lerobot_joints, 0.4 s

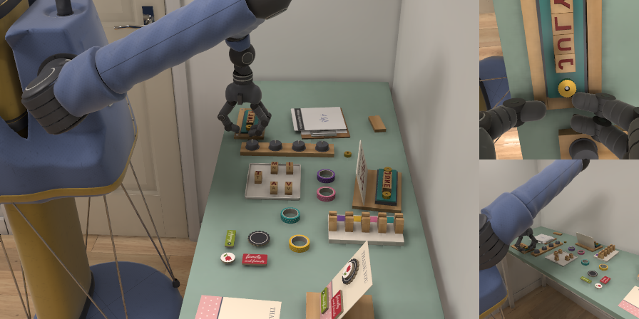R joints 119 4 -112 123 -58 14 -140, 505 133 21, 0 0 -100, 98 -21 0, 30, tips 0 -27 158, 15 25 160, -15 25 160. Torso joints 525. Base. Camera 575 -1554 985, -5 84 -53, 100 3 -4
{"j1.pos": 118.5, "j2.pos": 3.8, "j3.pos": -112.0, "j4.pos": 123.2, "j5.pos": -58.3, "j6.pos": 13.5, "j7.pos": -140.1, "grip.pos": 20, "thumb_x.pos": 0.0, "thumb_y.pos": -27.1, "thumb_z.pos": 158.3, "index_x.pos": 15.2, "index_y.pos": 24.8, "index_z.pos": 159.6, "middle_x.pos": -15.2, "middle_y.pos": 25.4, "middle_z.pos": 159.8, "t1.pos": 524.6, "forward.pos": 0.0, "left.pos": 0.0, "turn_left.pos": 0.0}

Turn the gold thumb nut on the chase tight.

{"j1.pos": 118.1, "j2.pos": 1.9, "j3.pos": -112.5, "j4.pos": 118.3, "j5.pos": -58.4, "j6.pos": 15.3, "j7.pos": -142.8, "grip.pos": 20, "thumb_x.pos": 0.0, "thumb_y.pos": -26.7, "thumb_z.pos": 157.8, "index_x.pos": 15.2, "index_y.pos": 24.7, "index_z.pos": 160.0, "middle_x.pos": -15.2, "middle_y.pos": 25.4, "middle_z.pos": 159.7, "t1.pos": 524.8, "forward.pos": -0.1, "left.pos": 0.0, "turn_left.pos": 0.0}
